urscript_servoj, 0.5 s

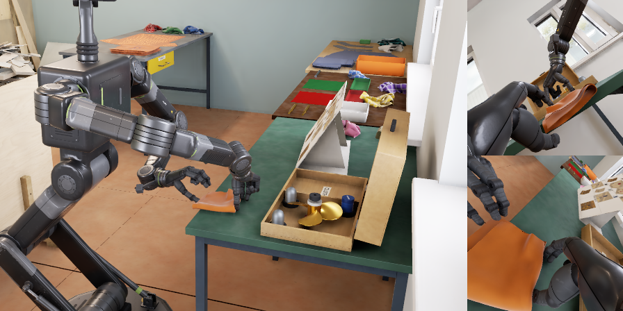R joints 88 16 -112 76 -60 35 135, 489 42 816, 0 1 -100, 6 100 1, 60, tips 15 10 124, 24 84 125, 6 84 125, -10 40 66, -21 39 60. L joints 23 42 -95 114 -85 -81 110, 340 90 808, 86 -17 -47, -46 9 -88, 60, tips 15 -10 125, 23 -84 126, 6 -84 125, -10 -40 66, -22 -39 60. Torso joints 284. Base. Camera 841 -1432 1556, -23 90 -36, 97 26 2
servoj([1.5441, 0.2785, -1.9613, 1.3240, -1.0557, 0.6095, 2.3645]) # right
rq_move(97) # right
set_thumb([0.015, 0.010, 0.124]) # right
set_index([0.024, 0.084, 0.125]) # right
set_middle([0.006, 0.084, 0.125]) # right
set_ring([-0.010, 0.040, 0.066]) # right
set_little([-0.021, 0.039, 0.060]) # right
servoj([0.4006, 0.7338, -1.6587, 1.9922, -1.4811, -1.4069, 1.9245]) # left
rq_move(97) # left
set_thumb([0.015, -0.010, 0.125]) # left
set_index([0.023, -0.084, 0.126]) # left
set_middle([0.006, -0.084, 0.125]) # left
set_ring([-0.010, -0.040, 0.066]) # left
set_little([-0.022, -0.039, 0.060]) # left
set_torso([0.284])
set_base([0.000, 0.000, 0.0000])

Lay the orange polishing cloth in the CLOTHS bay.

rq_move(96) # right
set_middle([0.006, 0.085, 0.125]) # right
set_ring([-0.010, 0.041, 0.066]) # right
servoj([0.4259, 0.6481, -1.6228, 1.9058, -1.4387, -1.3679, 1.9221]) # left
rq_move(96) # left
set_thumb([0.015, -0.009, 0.125]) # left
set_little([-0.021, -0.039, 0.060]) # left
